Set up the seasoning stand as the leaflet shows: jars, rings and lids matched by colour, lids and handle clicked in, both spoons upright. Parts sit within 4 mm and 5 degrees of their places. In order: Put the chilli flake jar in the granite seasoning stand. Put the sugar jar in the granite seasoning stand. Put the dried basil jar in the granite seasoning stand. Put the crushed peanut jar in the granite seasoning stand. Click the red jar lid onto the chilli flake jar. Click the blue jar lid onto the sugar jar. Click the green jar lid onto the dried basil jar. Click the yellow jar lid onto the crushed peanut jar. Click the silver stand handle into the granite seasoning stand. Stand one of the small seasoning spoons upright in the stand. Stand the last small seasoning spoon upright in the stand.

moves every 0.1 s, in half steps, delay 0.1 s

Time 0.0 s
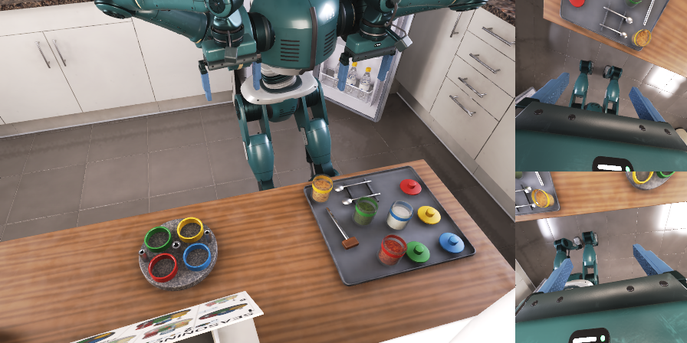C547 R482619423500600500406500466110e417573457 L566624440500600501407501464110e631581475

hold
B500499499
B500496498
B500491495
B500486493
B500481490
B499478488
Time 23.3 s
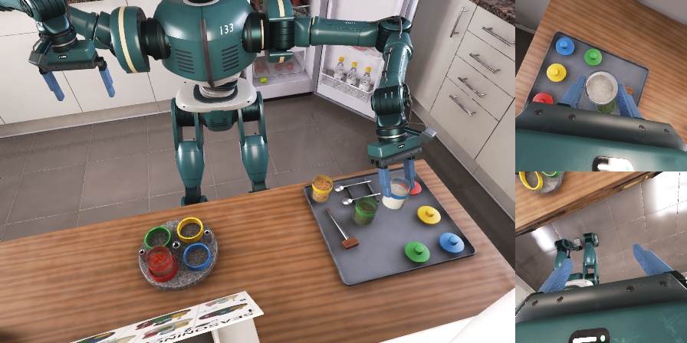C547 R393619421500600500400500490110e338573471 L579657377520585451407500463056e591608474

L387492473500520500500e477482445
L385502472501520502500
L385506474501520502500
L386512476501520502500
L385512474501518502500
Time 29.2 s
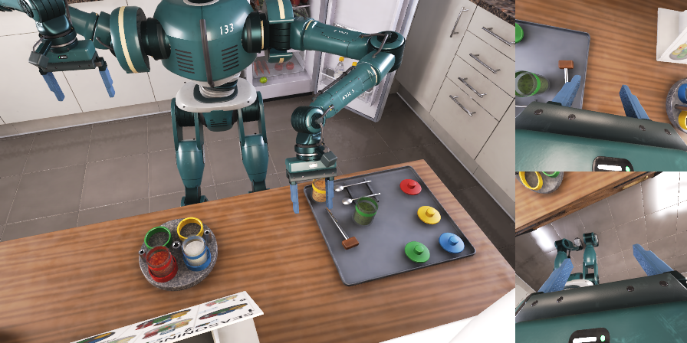C547 R393619421500600500400500490110e338573471 L534668372509585448402500482072e580608451

L608508533499480498500
L606508531500480500500
L601510531498480501500
L590510528497482499500
L568512521499488498500e514504542
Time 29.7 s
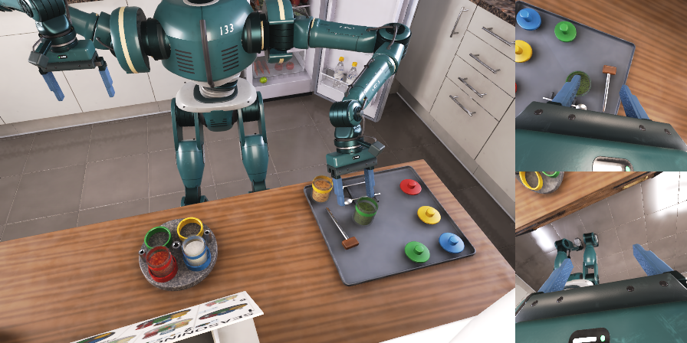C547 R393619421500600500400500490110e338573471 L562670381519584449406500465072e590611470

L545512514499492498500e507500525
L521510506e504500511
L507504502e501502504
L500500500500498500500e500500500
Le500498500
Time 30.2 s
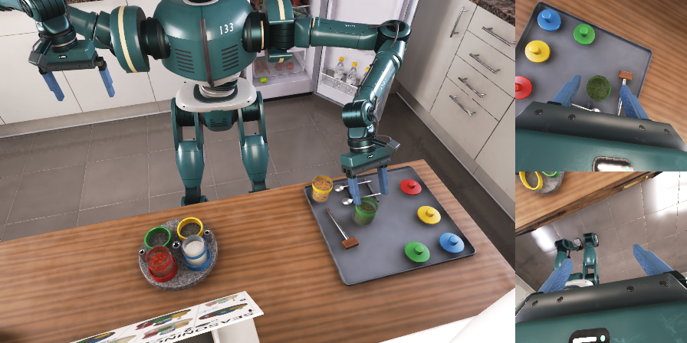C547 R393619421500600500400500490110e338573471 L570672383522584450408500460072e592612476

hold
hold
L500516500
L501534497
L501544497
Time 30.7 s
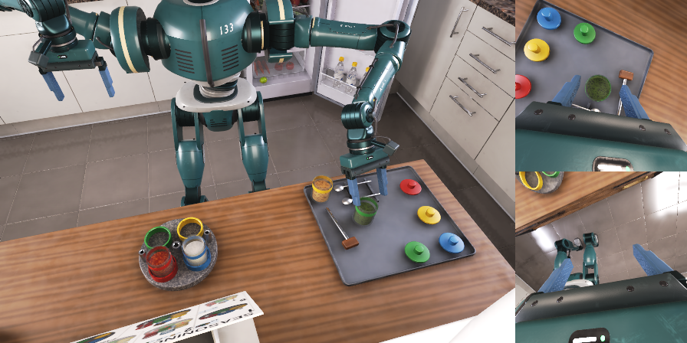C547 R393619421500600500400500490110e338573471 L570674383522584450408500460072e592612476

L500544500
L501538502
L501530502
L500516500
L498506501
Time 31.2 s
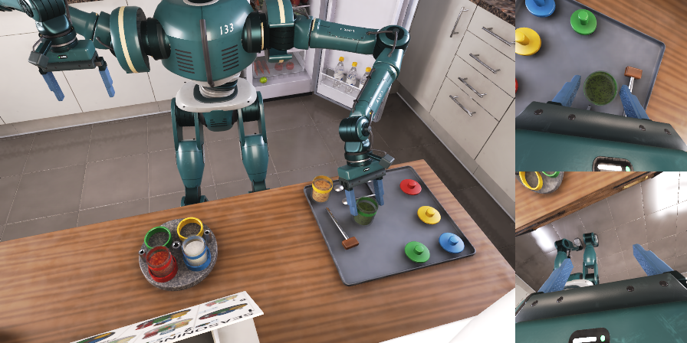C547 R393619421500600500400500490110e338573471 L570684383522584450408500460072e591615474

hold
L500500500501502502460
L500500500501500502460
L500500500500500500460
L499500498500500500460
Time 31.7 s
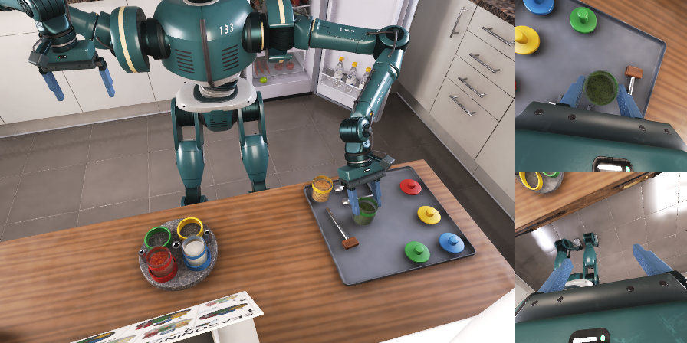C547 R393619421500600500400500490110e338573471 L570684383522584450408500460056e591615474

L500500500500500500490
L500500500500500500490
L500500500500500500490
L500500500
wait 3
L500478500
L496456499500502500500
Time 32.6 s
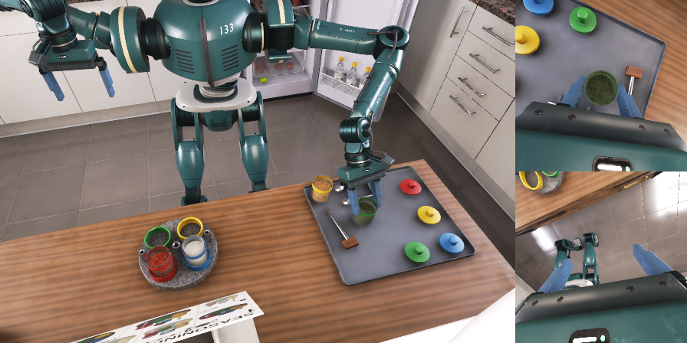C547 R393619421500600500400500490110e338573471 L570684383522584450408500460056e591615474

L471444495500506500500
L441446488502512499500e493480479
L413458486502516499500e486476460
L397470483503518501500
L393480484504520501500
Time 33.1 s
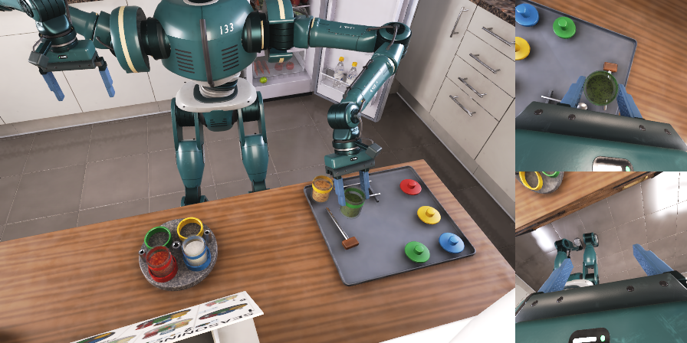C547 R393619421500600500400500490110e338573471 L556671381517585449405500469056e590611470

L390480483503522501500
L390484483503520501500
L390484483503520501500e461486435
L390484483501520502500e455482435
L391482484500520500500
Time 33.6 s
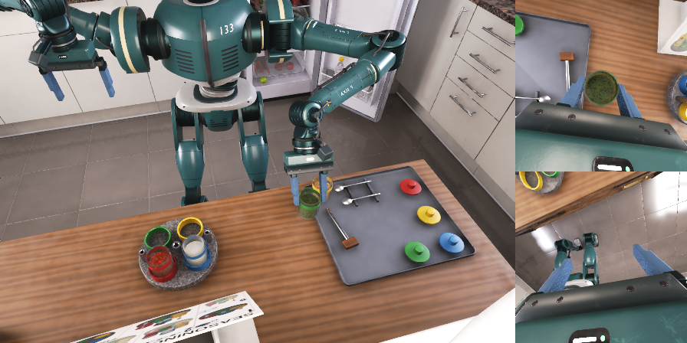C547 R393619421500600500400500490110e338573471 L527667376507586450401500487056e581608453

L391484484500520500500
L391484484501520502500
L390482483501522502500e436490442
L389482483500522500500e432488445
L389482483498520501500e430488450
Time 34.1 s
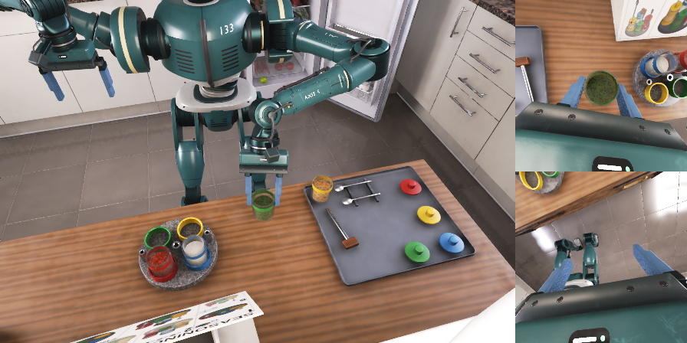C547 R394619421500600500400500490110e338573471 L498662372497587450400500506056e566605437

L391484484499520503500e428492455
L391482484499520503500
L391482484498520501500
L393484484498520501500
L391484484496522501500e421498472
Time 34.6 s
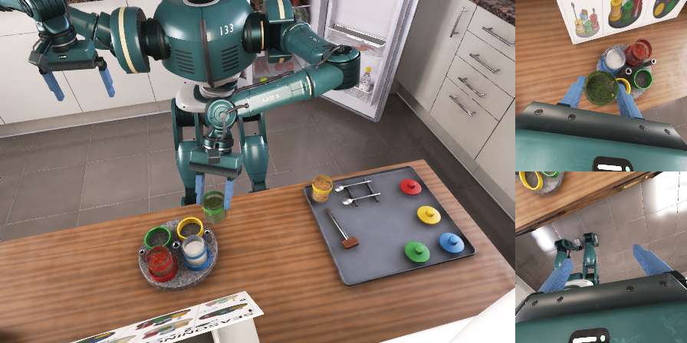C547 R393619421500600500400500490110e338573471 L469658368488586451403500524056e546604426

L391484484496522501500e418498477
L391486484496520501500e413500481
L393490484496520501500e413508486
L396498485496518501500e413508492
L427526491496514501500
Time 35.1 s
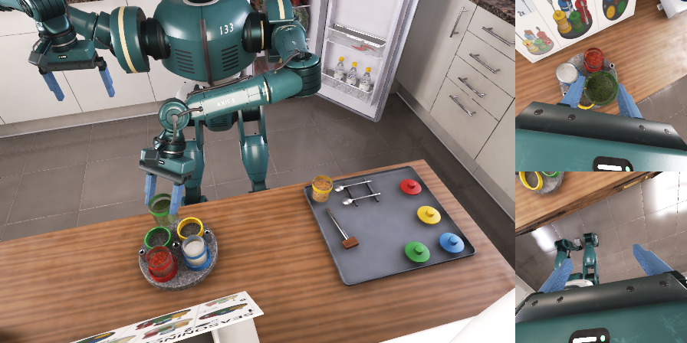C547 R393619421500600500400500490110e338573471 L440655364478585452409500542056e523604420

L463552496
L489556498
L497544499
L502524499
L500506500500502500500
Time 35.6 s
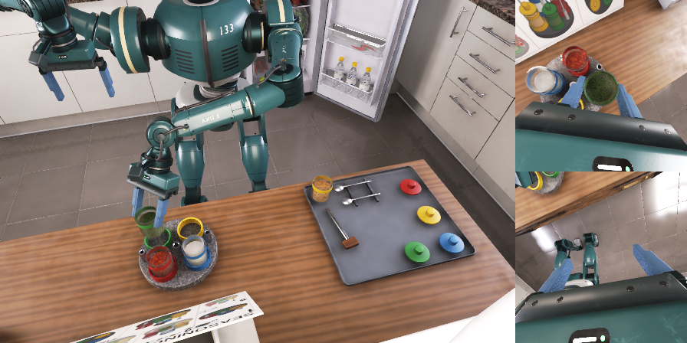C547 R393619421500600500400500490110e338573471 L432666363475584452411500546056e514611419

hold
hold
hold
L503520501
L503538501500498500500
L503546501
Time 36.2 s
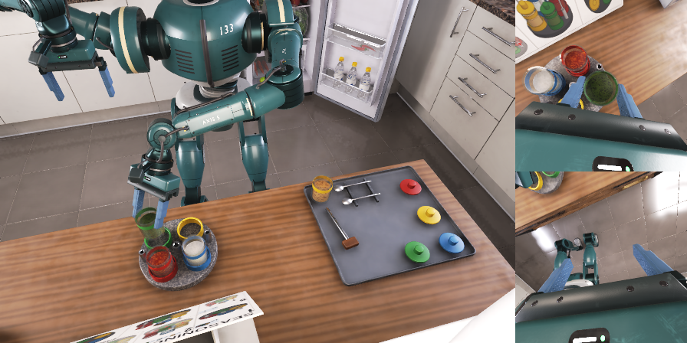C547 R393619421500600500400500490110e338573471 L432668363475584452412500547056e514612419

L501538502
L501534502e498516501
L500530500e494510500
L500518500
hold
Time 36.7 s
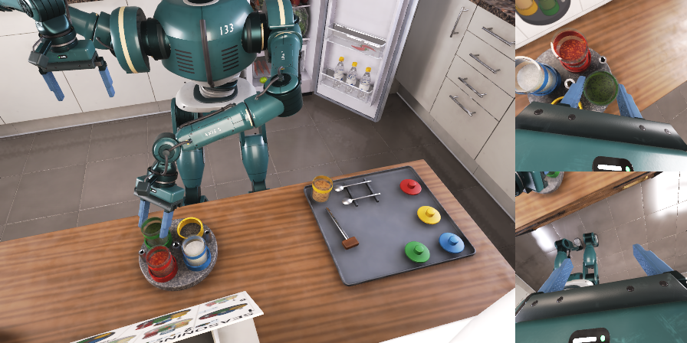C547 R393619421500600500400500490110e338573471 L433678363475584452411500546056e513617419

L501500502
hold
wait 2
L500500500500500500512
hold
hold
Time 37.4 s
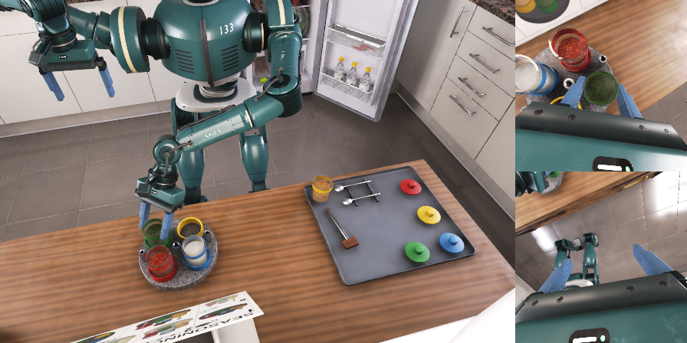C547 R393619421500600500400500490110e338573471 L433679363475584452411500546058e513618419

hold
hold
hold
L500478500
L503454501
L516434505502496499500
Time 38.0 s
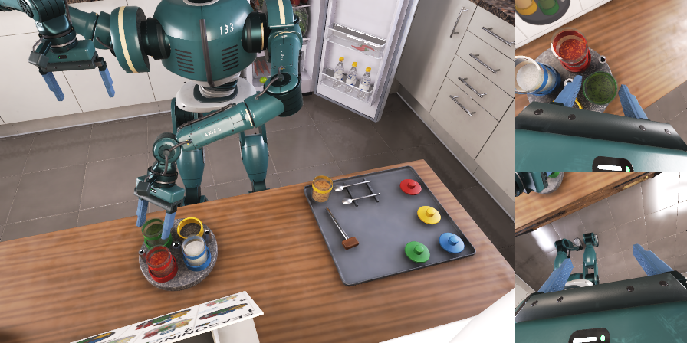C547 R393619421500600500400500490110e338573471 L433676363475584452411500546068e513617419

L538434512502492499504
L569454523502486499500e570460506
L596482533502482499500e588472510
L608498539504480499500e594480516
L611504540504478499500e592486521
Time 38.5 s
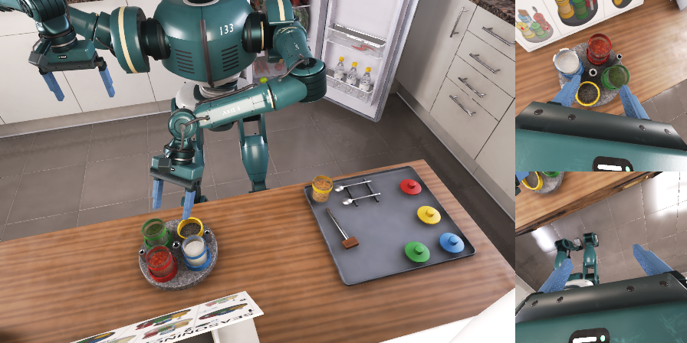C547 R393619421500600500400500490110e338573471 L449665369481585450407500536072e527608420

L609506541502478499500e592490528
L608508539502480499500e589496533
L611508540502480499500e585496539
L611508540502478499500e585498545
L611508540502478499500e581500551
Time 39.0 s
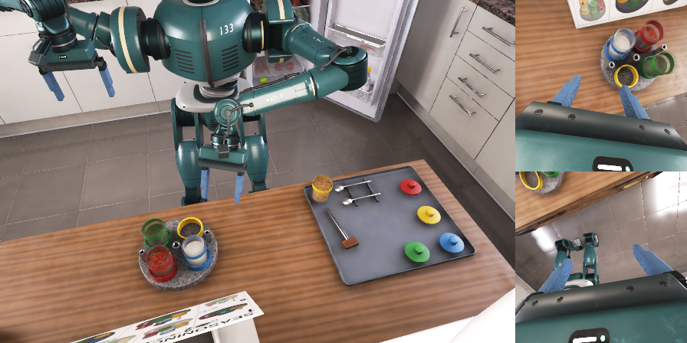C547 R393619421500600500400500490110e338573471 L478666379490585449402500518072e551605428

L609510541501478497500e578500556
L611510540501478497500e576502563
L608506539500478500500e575502570
L608508539500478500500
L611508540499480498500
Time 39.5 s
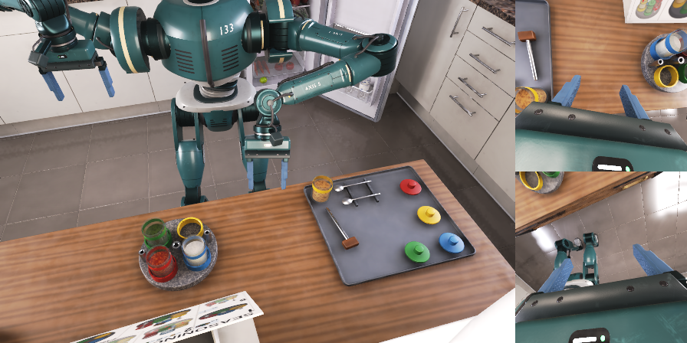C547 R393619421500600500400500490110e338573471 L507667390501585448400500498072e573606443

L609510541499480498500
L608508539497478499500
L601508535497480499500
L591512532497482499500
L570514527497486499500
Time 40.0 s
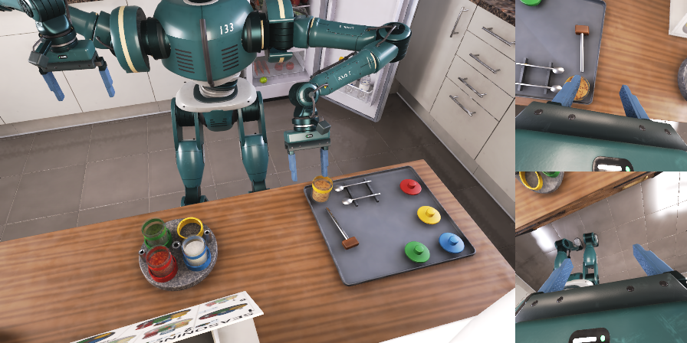C547 R393619421500600500400500490110e338573471 L535670400511584447402500480072e589610468

L546514518499490498500
L522508507
L507504502500498500500
hold
hold
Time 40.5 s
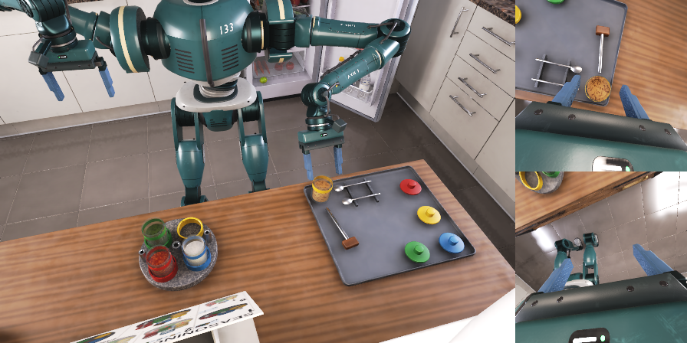C547 R393619421500600500400500490110e338573471 L543672403514584447404500474072e592612478

hold
L500516500
L500532500
L502542499e499506490
L500544500e499506490
L500538500e499506492
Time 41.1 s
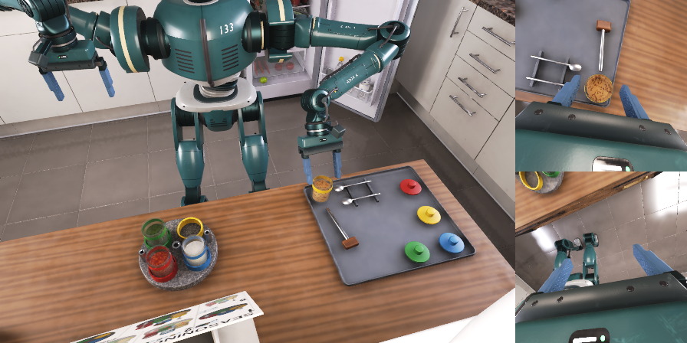C547 R393619421500600500400500490110e338573471 L544678403514584447404500474072e592613477

L500530500e498510494
L500516500e501504497
hold
L500500500
L500500500500500500460
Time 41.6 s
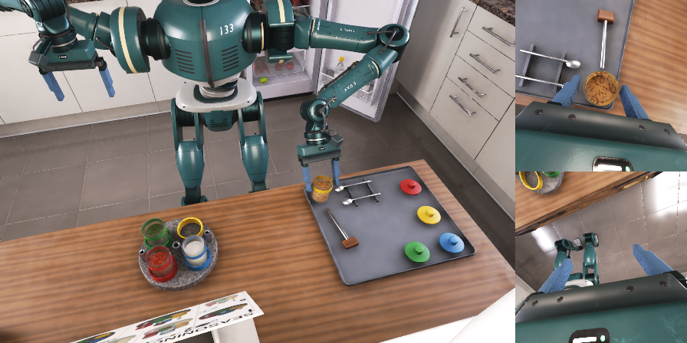C547 R393619421500600500400500490110e338573471 L544684403514584447404500474072e592615476

L500500500500500500460
L500500500500500500460
L500500500500500500460
L500500500500500500460
L500500500500500500490
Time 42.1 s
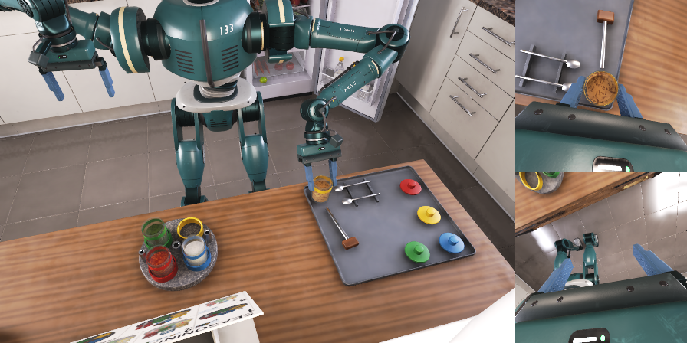C547 R393619421500600500400500490110e338573471 L544684403515584447404500474056e592615476

L500500500500500500490
L500500500500500500490
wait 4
L500478500
L496454499500502500500
L466444488500508500500
L435448476502514499500
L409460463502518499500e471474415
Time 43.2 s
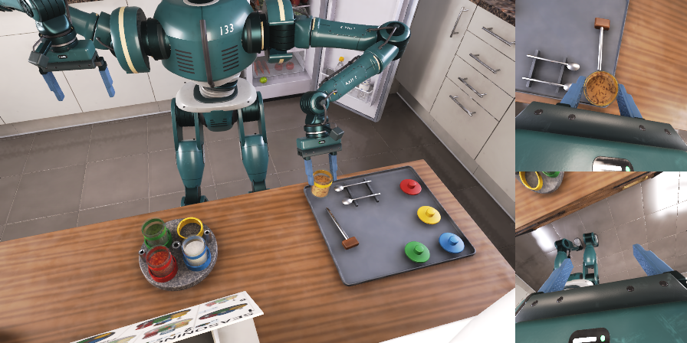C547 R394619421500600500400500490110e338573471 L541677402513584447403500476056e592613475

L397470459503522501500e456470403
L392478461503522501500
L389482460501522502500
L391484459500524500500
L391482459500524500500e431484422
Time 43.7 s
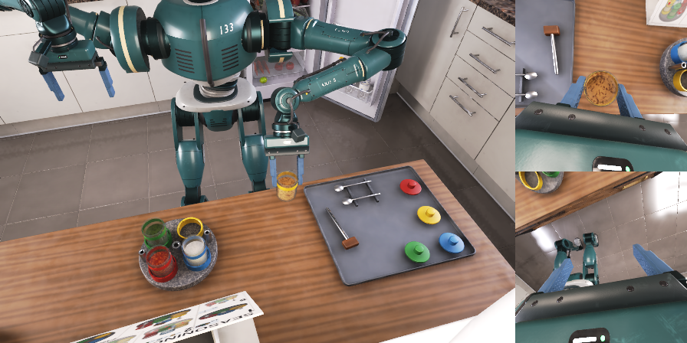C547 R393619421500600500400500490110e338573471 L514669392503585448400500494056e579607451

L392484461501522502500e429486429
L390482462501522502500e425490435
L392484461500522500500e420492441
L391486459498524501500e419494448
L391486459496524501500
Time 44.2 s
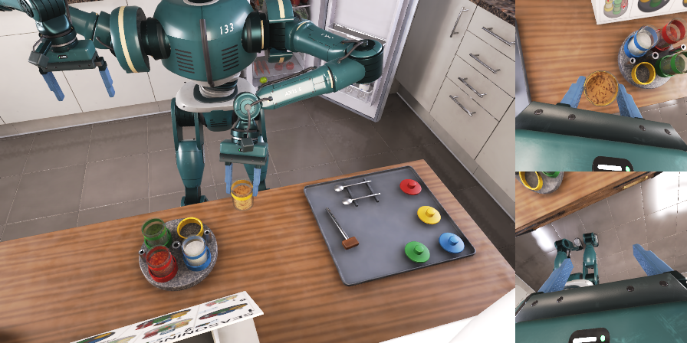C547 R393619421500600500400500490110e338573471 L485665382492586449401500515056e559604432

L394490462496522501500
L398496463498520501500
L411504467498518501500e428508474
L435514476496514501500
L461518484496510501500
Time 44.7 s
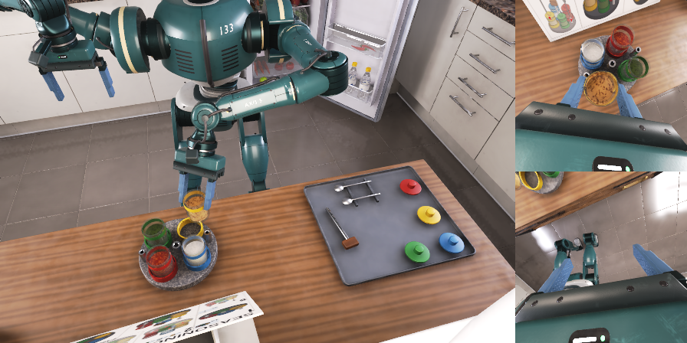C547 R393619421500600500400500490110e338573471 L458664372482585450406500534056e537606422

L485514493498506501500
L497506497
hold
hold
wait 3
L502498499
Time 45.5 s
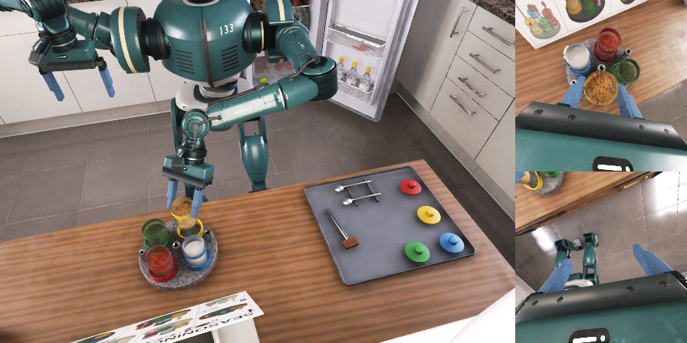C547 R393619421500600500400500490110e338573471 L452666369479584450408501539056e533608421

hold
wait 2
L503514501
L503530501
L503536501
L501532502
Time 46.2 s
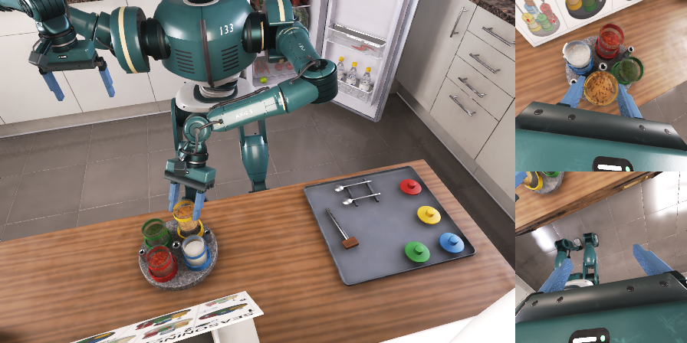C547 R393619421500600500400500490110e338573471 L453670369479584450408501539056e533610421

L501530502
L500528500
L500526500
L500522500e497504499
L501514502
